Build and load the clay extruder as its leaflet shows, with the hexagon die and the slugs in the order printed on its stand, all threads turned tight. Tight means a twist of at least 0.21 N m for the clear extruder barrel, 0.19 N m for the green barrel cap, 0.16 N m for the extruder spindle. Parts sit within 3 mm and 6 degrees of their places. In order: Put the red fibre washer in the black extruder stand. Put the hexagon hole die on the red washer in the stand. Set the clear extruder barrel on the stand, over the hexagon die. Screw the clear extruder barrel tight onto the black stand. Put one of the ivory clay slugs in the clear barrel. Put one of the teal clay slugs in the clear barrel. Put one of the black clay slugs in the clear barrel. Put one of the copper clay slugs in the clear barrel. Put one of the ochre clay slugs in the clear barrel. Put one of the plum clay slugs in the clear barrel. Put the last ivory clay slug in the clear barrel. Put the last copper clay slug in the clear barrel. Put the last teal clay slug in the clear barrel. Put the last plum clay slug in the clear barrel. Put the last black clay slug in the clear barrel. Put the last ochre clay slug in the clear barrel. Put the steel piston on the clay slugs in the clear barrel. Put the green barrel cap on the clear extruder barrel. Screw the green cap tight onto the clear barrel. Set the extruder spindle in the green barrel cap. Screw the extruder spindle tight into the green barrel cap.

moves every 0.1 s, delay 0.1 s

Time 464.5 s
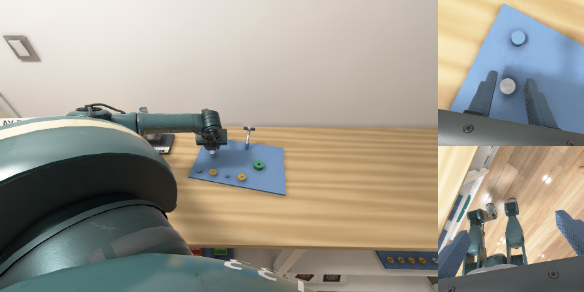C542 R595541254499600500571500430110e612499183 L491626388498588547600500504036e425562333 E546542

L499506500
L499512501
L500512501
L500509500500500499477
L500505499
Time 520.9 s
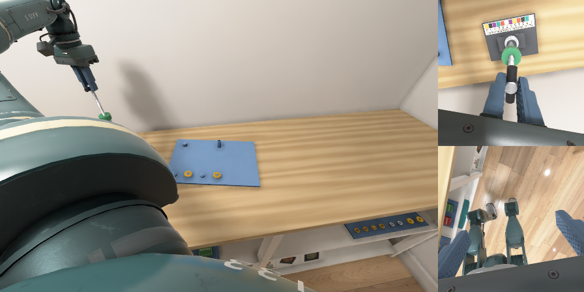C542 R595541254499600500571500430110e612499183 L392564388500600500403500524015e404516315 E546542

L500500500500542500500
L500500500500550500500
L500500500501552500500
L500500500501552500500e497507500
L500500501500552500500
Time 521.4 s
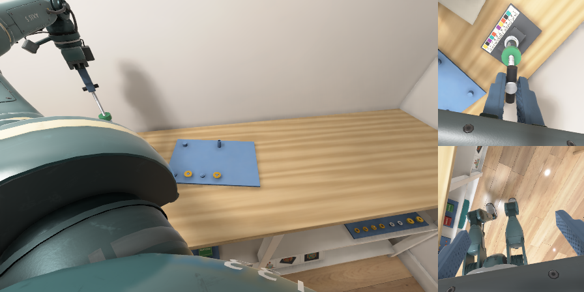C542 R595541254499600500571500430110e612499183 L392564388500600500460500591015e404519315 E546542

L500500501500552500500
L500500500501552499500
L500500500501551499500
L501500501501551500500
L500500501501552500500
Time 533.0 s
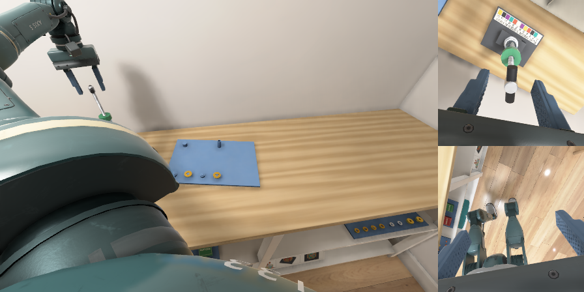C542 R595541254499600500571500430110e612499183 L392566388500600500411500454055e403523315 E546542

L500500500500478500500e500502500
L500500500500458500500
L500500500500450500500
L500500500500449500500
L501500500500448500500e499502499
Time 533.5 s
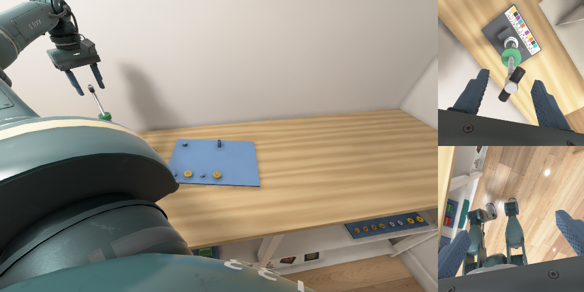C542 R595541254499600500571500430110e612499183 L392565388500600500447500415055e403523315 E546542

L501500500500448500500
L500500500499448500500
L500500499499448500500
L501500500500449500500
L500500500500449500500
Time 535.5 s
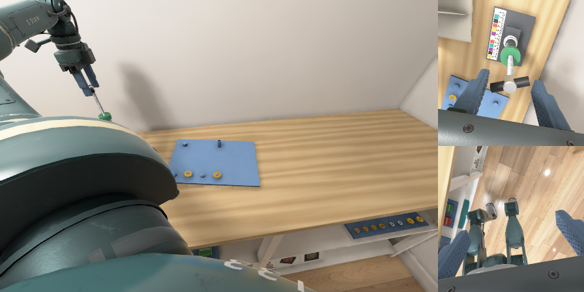C542 R595541254499600500571500430110e612499183 L393565388500600500471500596055e404519315 E546542

L500500500499449500500e501498500
L499500500500448500500
L499500500500452500500
L500500499500470500500
hold
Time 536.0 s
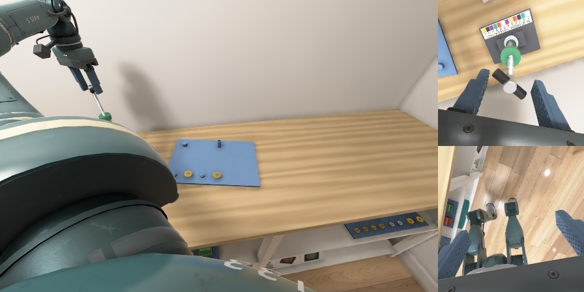C542 R595541254499600500571500430110e612499183 L392566388500600500403500525055e404517314 E546542

hold
L500500500500500500460
L500500500500500500460
L500500500500501500460
L500500500500501500460
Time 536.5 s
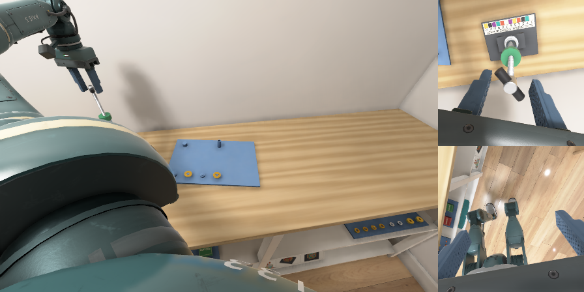C542 R595541254499600500571500430110e612499183 L392566388500600500402500522041e404516314 E546542

L500500501500500500464
hold
hold
hold
L499501500500504500500
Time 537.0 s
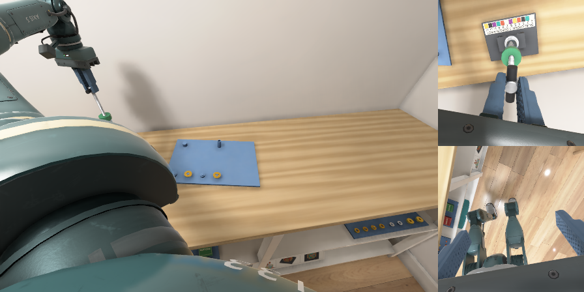C542 R595541254499600500571500430110e612499183 L392565388500600500402500522015e404517315 E546542

L500501500500522500500e499504501
L500501500500541500500
L500501500500550500500
L500501500500552500500
L500501501500552500500
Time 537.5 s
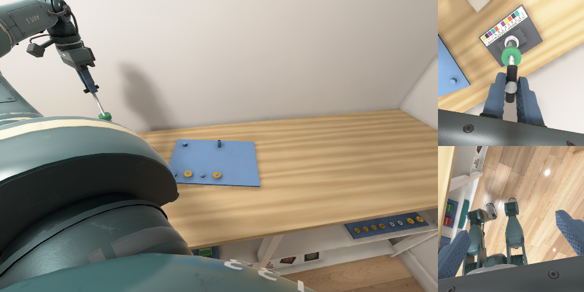C542 R595541254499600500571500430110e612499183 L392565388500600500434500575015e404518315 E546542

L500501501501552500500e498506500
L500501501501552500500
L500501501501552500500
L500501501501552500500
L500501501501552500500
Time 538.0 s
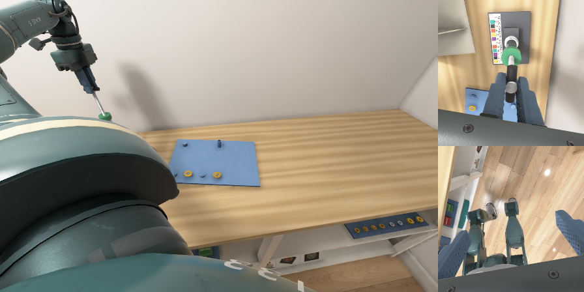C542 R595541254499600500571500430110e612499183 L393566388500600500527500596015e403520315 E546542

L500501501501552499500
L500501501501552499500
L500501501501551500500e498505500
L500501501501551500500
L500501501501552499500
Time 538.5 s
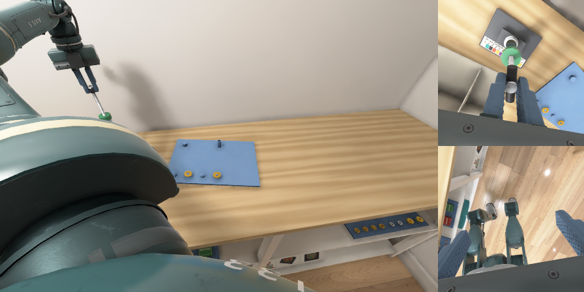C542 R595541254499600500571500430110e612499183 L392566388499600499595501530015e403522315 E546542

L501501501501552499500
L501501501501552499500
L500501501501552499500
L500501501501552499500
L501501500501552500500
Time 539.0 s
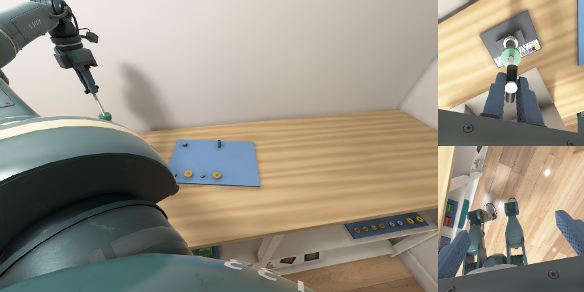C542 R595541254499600500571500430110e612499183 L392566388500600500577500436015e403522315 E546542

L501500500500552500500e499505500
L500500501500552499500
L500500500500552499500
L500500500501552499500
L500500500500552499500
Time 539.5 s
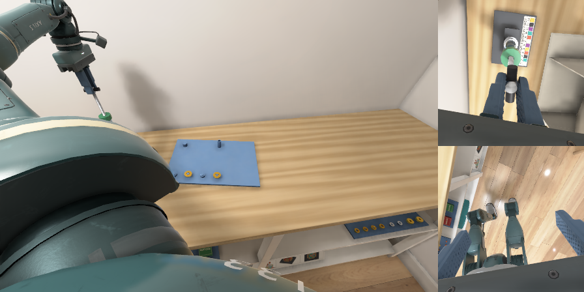C542 R595541254499600500571500430110e612499183 L392566388500600500497500400015e403523315 E546542

L500500500500551500500
L500500500501551500500
L500500500500548499500
L500500501500530500500e500506501
L500500500500510500500
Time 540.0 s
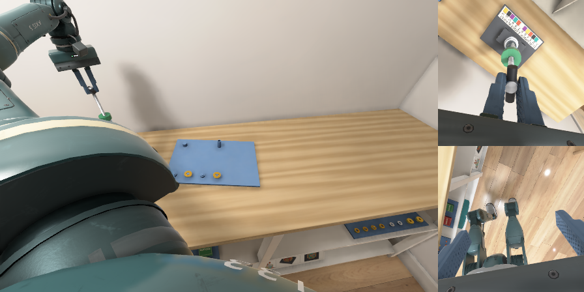C542 R595541254499600500571500430110e612499183 L392566388500600500416500446015e403523315 E546542

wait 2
L500500500500500500540
L500500500500500500540
L500500500500500500540
L500500500500500500540
L500500500500500500540
L500500500500500500540
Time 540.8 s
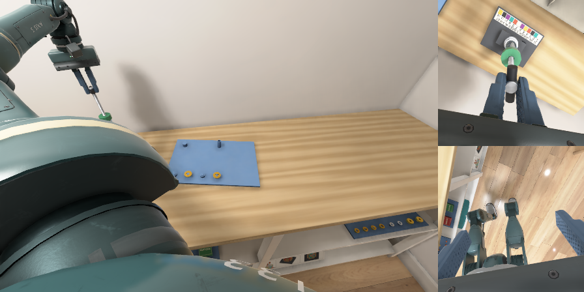C542 R595541254499600500571500430110e612499183 L392566388500600500412500453017e402525315 E546542

L500500500500500500534
hold
hold
hold
L500500500500497500500
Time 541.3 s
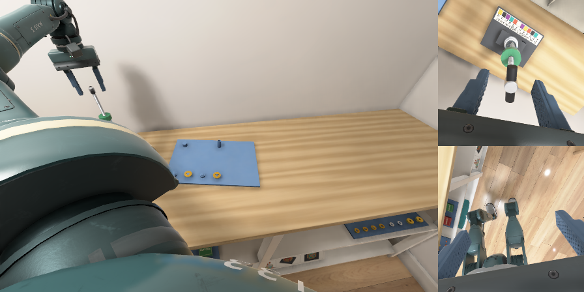C542 R595541254499600500571500430110e612499183 L392566388500600500412500453056e402525315 E546542

L500500500500479500500
L500500500500459500500
L500500500500450500500
L500500500500449500500
L500500499500449500500
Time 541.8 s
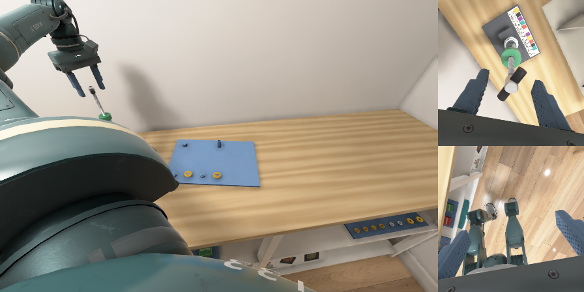C542 R595541254499600500571500430110e612499183 L392566388500600500455500411056e402524315 E546542

L501500499500449500500
L501500500500449500500
L500500501500449500500e500503501
L500500500500449500500
L501501500499449499500
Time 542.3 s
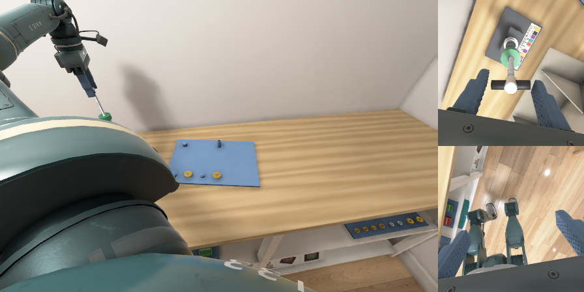C542 R595541254499600500571500430110e612499183 L393566388500600500558500418056e402523314 E546542

L500500500499449500500
L500500501500449500500
L500500500500449500500
L500500500500449500500
L500500500500449500500
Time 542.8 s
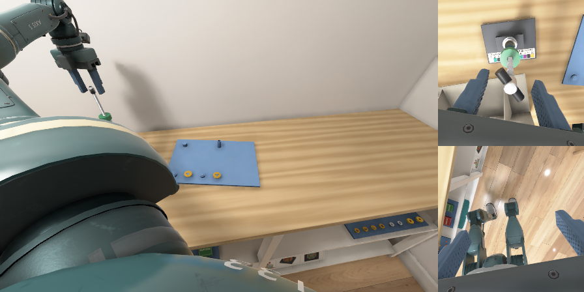C542 R595541254499600500571500430110e612499183 L393566388500600500600500503056e403521315 E546542

L500500500499453500500e501501501
L500500500499471500500
hold
hold
L500499500500500500460
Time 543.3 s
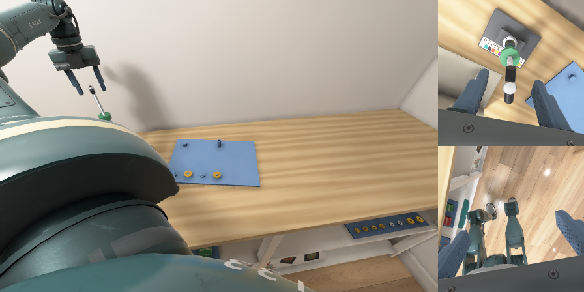C542 R595541254499600500571500430110e612499183 L393566388500600500589500547056e403521315 E546542

L500500500500500500460
L500500500500500500460
L500500500500500500460
L500500500500500500465
hold
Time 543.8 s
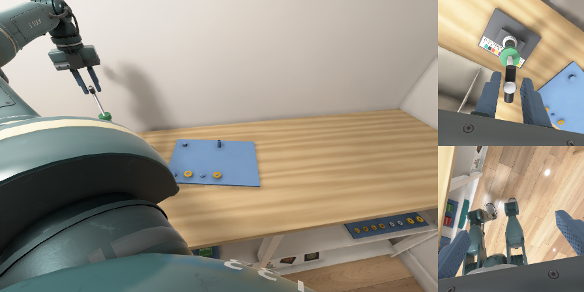C542 R595541254499600500571500430110e612499183 L393566388500600500588500547018e403521315 E546542

hold
hold
L501500501500503500500
L501500501501518500500
L501500500501534500500
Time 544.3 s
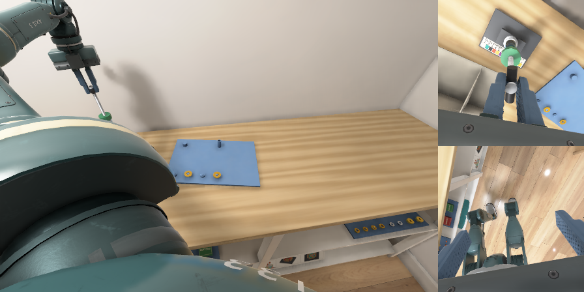C542 R595541254499600500571500430110e612499183 L393566388500600500591500542015e403521315 E546542

L501500501501540500500
L501500501501541500500
L501500500501542499500
L500500500501540499500
L501500501500531499500
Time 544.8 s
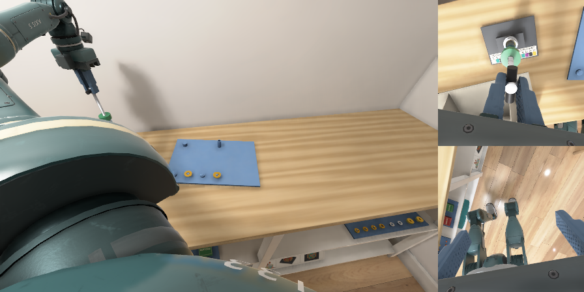C542 R595541254499600500571500430110e612499183 L392566388500600500595500468015e403521315 E546542

L501500501500521500500
L501500500501517499500
L500500500501517499500
L501500500500517500500
L501500500500516500500e499504501
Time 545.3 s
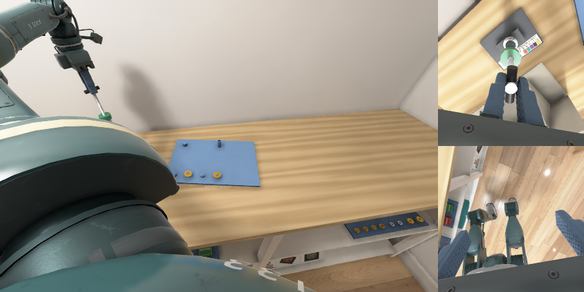C542 R595541254499600500571500430110e612499183 L392566388500600500574500433015e403521315 E546542

L500500500500516499500
L500500500500517499500
L501500500500517500500
L501500500500516500500
L500500500500516499500
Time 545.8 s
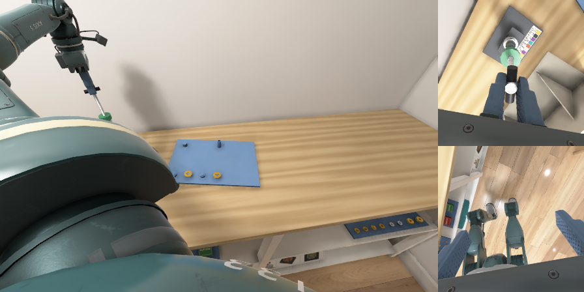C542 R595541254499600500571500430110e612499183 L393566388499600500546500411015e403523315 E546542

L500500500500517499500
L500500500500517500500
L500500500501516500500
L500500500501516499500
L500500500500499500500
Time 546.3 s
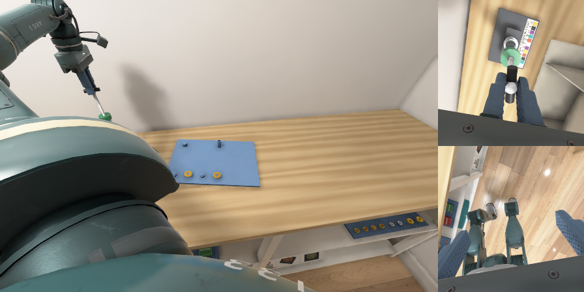C542 R595541254499600500571500430110e612499183 L392567388500600500519500402015e402523315 E546542

hold
hold
hold
hold
L500500500500505500500
L500500500500512500500
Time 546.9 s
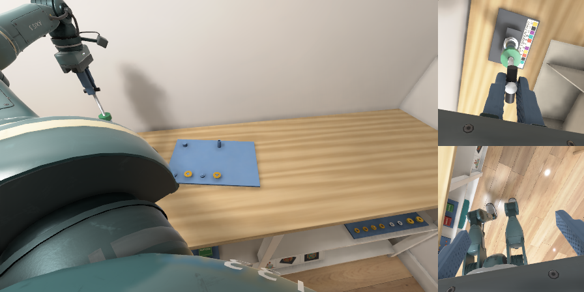C542 R595541254499600500571500430110e612499183 L392567388500600500520500402015e402523315 E546542

L500500500500515500500
L500500500500514500500
L500500500500509500500
hold
hold
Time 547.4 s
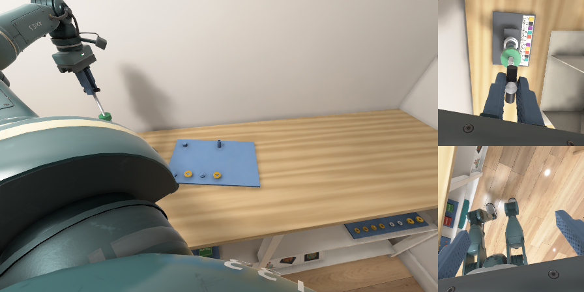C542 R595541254499600500571500430110e612499183 L392567388500600500502500400015e402523315 E546542

L500500500500501500540
L500500500500501500540
L500500500500500500540
hold
hold
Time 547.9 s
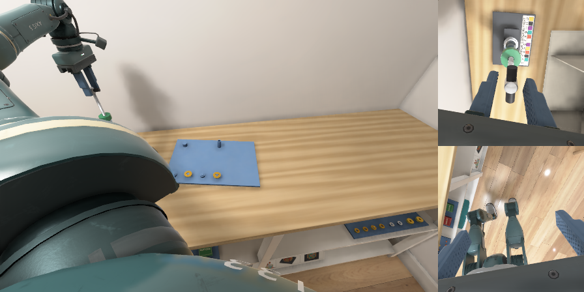C542 R595541254499600500571500430110e612499183 L392567388500600500502500400043e402523315 E546542

hold
hold
hold
L500498500
L500488500
L503477499
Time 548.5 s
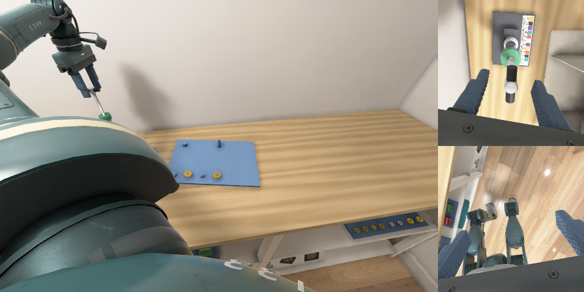C542 R595541254499600500571500430110e612499183 L392565388500600500502500400055e403522315 E546542

L518474495
L534478492e499486494
L546485490e498486491
L552492488e499485491
L552495488e501487495
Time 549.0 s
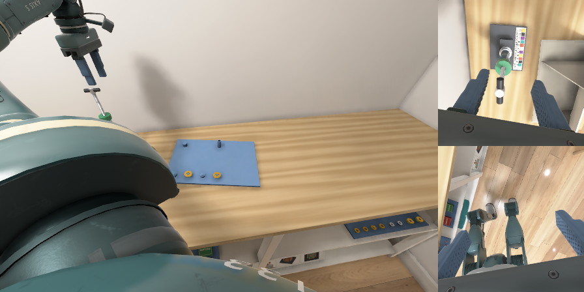C542 R595541254499600500571500430110e612499183 L409554385499600500501500400055e403516312 E546542

L547497489e503493501
L536498492
L524498494
L512499497
hold
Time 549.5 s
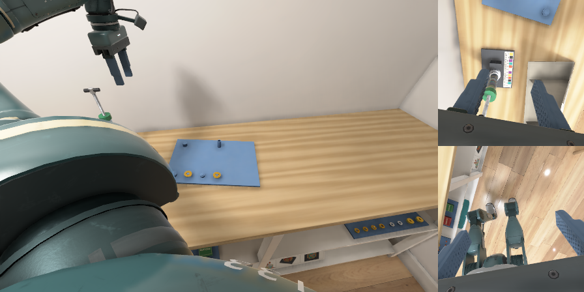C542 R595541254499600500571500430110e612499183 L429553381499600500502500400055e404513312 E546542

hold
hold
hold
hold
hold
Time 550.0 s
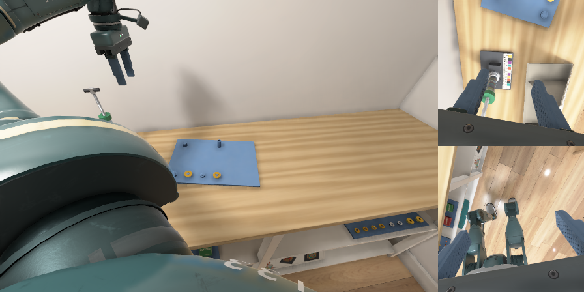C542 R595541254499600500571500430110e612499183 L429553381500600500502500400055e404513312 E546542

hold
hold
hold
hold
hold
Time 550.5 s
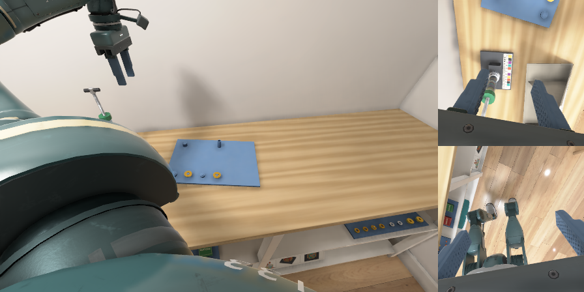C542 R595541254499600500571500430110e612499183 L429553381500600500502500400055e404513312 E546542

done
